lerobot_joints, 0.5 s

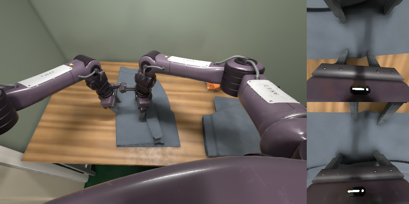R joints 66 22 -86 73 -68 -11 46, 511 -43 843, 0 21 -98, 100 -1 0, 100. L joints 75 16 -101 60 -63 6 28, 548 58 838, -5 -21 -98, -96 27 -1, 55. Torso joints 797. Base. Head -14 57. Camera 123 -17 1494, 52 -13 -84, -25 -97 0
{"right_j1.pos": 65.8, "right_j2.pos": 22.3, "right_j3.pos": -86.0, "right_j4.pos": 73.0, "right_j5.pos": -68.2, "right_j6.pos": -11.4, "right_j7.pos": 45.8, "right_grip.pos": 91, "left_j1.pos": 75.2, "left_j2.pos": 16.1, "left_j3.pos": -101.4, "left_j4.pos": 59.6, "left_j5.pos": -63.1, "left_j6.pos": 6.1, "left_j7.pos": 28.4, "left_grip.pos": 50, "t1.pos": 797.0, "forward.pos": 0.0, "left.pos": 0.0, "turn_left.pos": 0.0, "pan.pos": -14.4, "tilt.pos": 57.3}

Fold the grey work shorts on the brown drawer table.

{"right_j1.pos": 65.5, "right_j2.pos": 22.0, "right_j3.pos": -86.2, "right_j4.pos": 72.4, "right_j5.pos": -67.8, "right_j6.pos": -11.4, "right_j7.pos": 45.5, "right_grip.pos": 91, "left_j1.pos": 74.9, "left_j2.pos": 15.5, "left_j3.pos": -101.6, "left_j4.pos": 58.5, "left_j5.pos": -63.2, "left_j6.pos": 6.6, "left_j7.pos": 28.1, "left_grip.pos": 50, "t1.pos": 796.7, "forward.pos": 0.0, "left.pos": 0.0, "turn_left.pos": 0.0, "pan.pos": -14.4, "tilt.pos": 57.2}
